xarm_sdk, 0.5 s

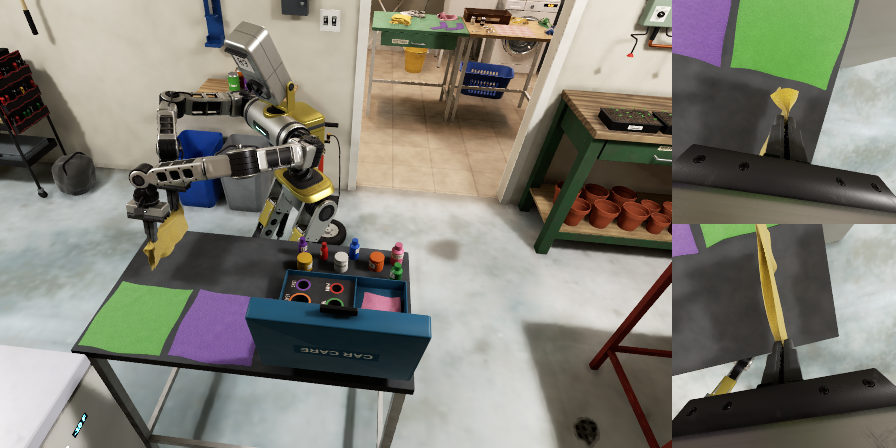R 489 49 153, 17 11 -98, 72 -69 4, 2. L 599 161 152, 17 12 -98, 72 -69 4, 3. Base. Camera 728 1246 1040, -47 -60 -65, -80 60 4
right.set_servo_cartesian([488.8, 49.3, 153.1, 177.6, -11.3, 46.6])
right.set_gripper_position(18)
left.set_servo_cartesian([598.8, 160.6, 152.4, 177.7, -11.5, 46.8])
left.set_gripper_position(22)
base.move(0.0, 0.0, 0.0)

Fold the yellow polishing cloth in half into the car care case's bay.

right.set_servo_cartesian([508.4, 25.1, 197.9, 170.4, -10.6, 44.3])
right.set_gripper_position(32)
left.set_servo_cartesian([625.6, 128.7, 196.4, 170.3, -11.1, 44.2])
left.set_gripper_position(0)
base.move(-0.1, 0.0, 0.0)
